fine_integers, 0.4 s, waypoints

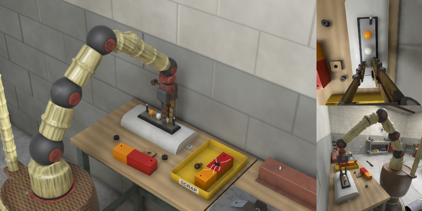R 652 -4 94, 0 1 -100, 99 11 0, 22. Camera -635 -1319 1460, 56 60 -57, 73 -68 0
65193,-352,9399,-20886,-23379,-66,2211

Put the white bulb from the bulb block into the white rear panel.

65103,-256,9618,-20882,-23376,85,3528
